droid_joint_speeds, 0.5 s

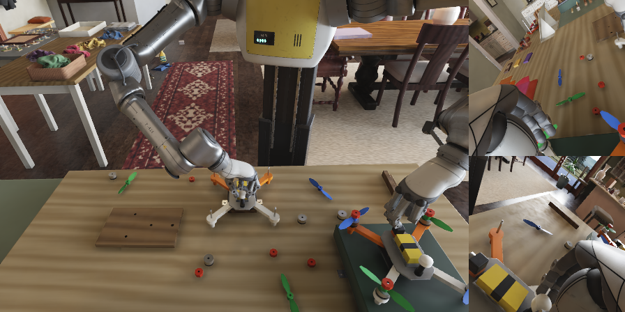R joints 60 37 -93 86 -67 43 100, 436 -9 922, -2 1 -100, -49 87 2, 16, tips 16 34 134, 25 67 135, 7 66 135, -11 46 60. L joints 61 94 -105 122 37 -9 39, 496 396 1039, 1 0 -100, -77 64 -1, 31, tips 15 -27 134, 25 -74 135, 7 -74 135, -11 -44 71. Torso joints 917. Base. Camera 1029 220 1532, -74 -31 -59, -37 93 -3

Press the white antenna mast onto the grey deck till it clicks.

[-0.02, 0.00, 0.00, -0.02, 0.00, 0.00, -0.02, 0.99, 0.000, 0.002, -0.002, 0.000, 0.000, 0.000, 0.000, 0.000, 0.000, 0.000, 0.000, 0.000, 0.00, 0.00, 0.00, 0.00, 0.00, 0.00, 0.00, 0.71, 0.000, 0.000, 0.000, 0.000, 0.000, 0.000, 0.000, 0.000, 0.000, 0.000, 0.000, 0.000, 0.000, 0.000, 0.000, 0.000]
